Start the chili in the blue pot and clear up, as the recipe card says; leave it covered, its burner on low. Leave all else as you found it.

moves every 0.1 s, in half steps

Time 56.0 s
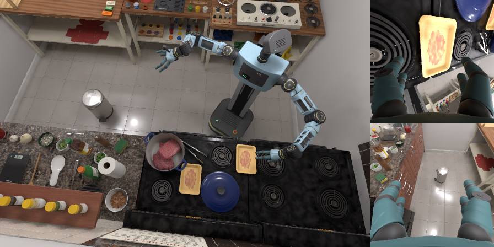C569 R453773468418557501502500600112t519434631i519566631m481566631r481434631e514785528 L630837317449586505415449509110t518563632i519437632m481437632r481563632e708799372

L502492501
R503498503
hold
hold
hold
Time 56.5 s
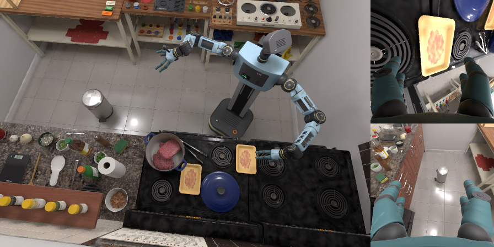C569 R454773468418557501502500600112t519434631i519566631m481566631r481434631e514785528 L630837317449586506415449509111t518566631i519434631m481434631r481566631e708799372

R510510485501496498500t500506500i500495500m500495500r500505500 L502474501
R519524464500492497500 L502444501
R535544433501486496500i500495500m500495500r500505500 L502402501
R544558409501482496500t500503501i500495501m500495501r500505501 L502378501
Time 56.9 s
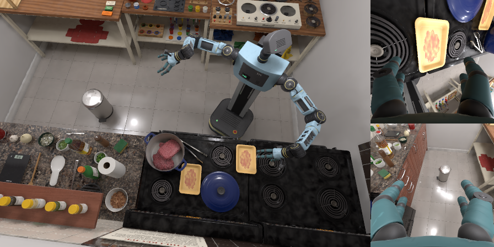C569 R457778460419558498497500600105t519440631i519561631m481561631r481440631e513787526 L630826317449586505415449509111t518566631i519434631m481434631r481566631e707797371

R552566393501480496500t500500501i500499500m500499500r500501500 L502380501
R556568388501478496500t500499500e481540435 L500402503
R557570386501478496500e485534433 L500442503
R557570386502476494500e487524440
